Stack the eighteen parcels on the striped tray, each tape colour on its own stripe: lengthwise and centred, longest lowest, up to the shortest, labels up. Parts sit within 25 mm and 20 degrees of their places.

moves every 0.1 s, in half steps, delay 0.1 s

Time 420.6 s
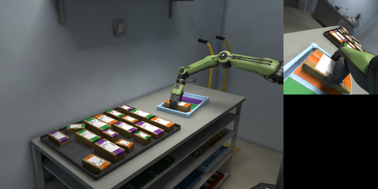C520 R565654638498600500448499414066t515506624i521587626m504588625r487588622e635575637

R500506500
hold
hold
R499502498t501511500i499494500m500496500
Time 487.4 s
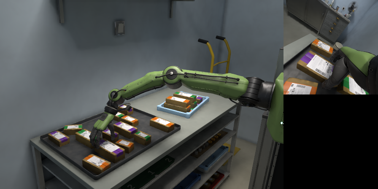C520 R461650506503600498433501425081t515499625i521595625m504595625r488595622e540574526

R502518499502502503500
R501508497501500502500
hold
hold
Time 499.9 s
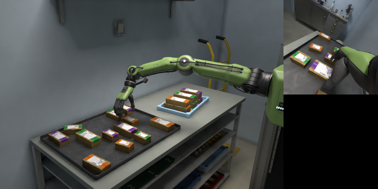C520 R484634559511599493435502424080t515499624i521594625m504594625r488595622e560570569

hold
hold
hold
hold
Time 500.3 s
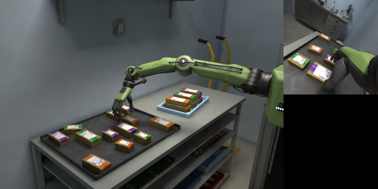C520 R482633556510599493436501423080t515499624i521594625m504594625r488595622e559570568

hold
hold
R501516497501500502500t500501500i500498500m500499500r500498500
R498534492503500505500t500503500i500497500
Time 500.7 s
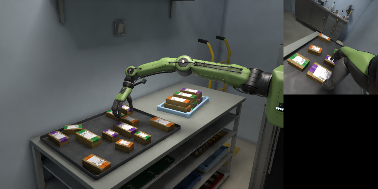C520 R482633555510599493436502423080t515499624i521594625m504594625r488595622e559570567

R498550492505500509500t500509501i500494501m500497501
R498558492505502509500t500501500i500500501m500499500
R503558494505502509500i500502500
R503552494507502508500
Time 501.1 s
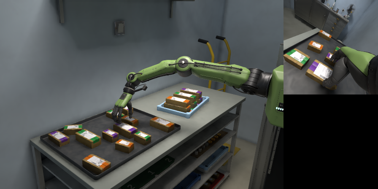C520 R481643554506600496436501423071t515505625i521590626m504592625r488593621e560572569

R503544496507502508500
R503536496504502507500
R503526498503500505500
R503518498502500503500
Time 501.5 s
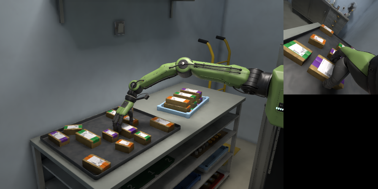C520 R482653553500600500435500424076t515502625i521593625m504592625r488593622e560573570

hold
R500502500501500502500
hold
hold
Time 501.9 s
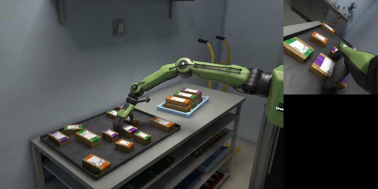C520 R482655553498600502435500424076t515502625i521593625m504592625r488593622e561574571

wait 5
Rt500504500i500495500m500495500r500495500
hold
Rt500504500i500495500m500495500r500495500
Rt500504500i500495500m500495500r500495500
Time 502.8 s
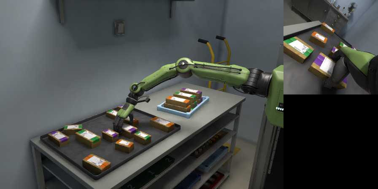C520 R482655553498600502435500424070t515504625i521589625m504589625r488589621e561574571

Rt500504500i500495500m500495500r500495500
Rt500504500i500495500m500495500r500495500
Rt500504500i500495500m500495500r500495500
Rt500499500i500495500m500500501r500495500
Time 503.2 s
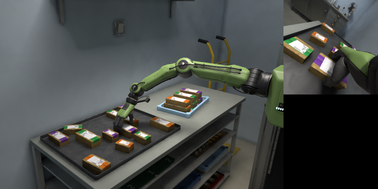C520 R482655553498600502435500424060t515508625i521583625m504583625r488583622e561574571

Rt500503500i500499500m501500500
Rt500511500i500497500m500499500r500499500
Rt500518499i500494500m500496499r500499500
Rt500518498i500493499
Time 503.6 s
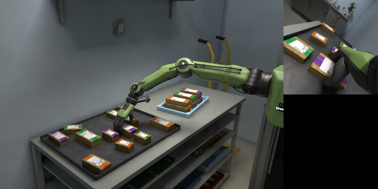C520 R482655553498600502435500424058t516509625i521582626m504582625r488581622e561574571

R500494500499500498500t500517498i500491499m500495499
R500482500497500495500i500490499m500494499
R500464500494496494500
R501448502493490492500
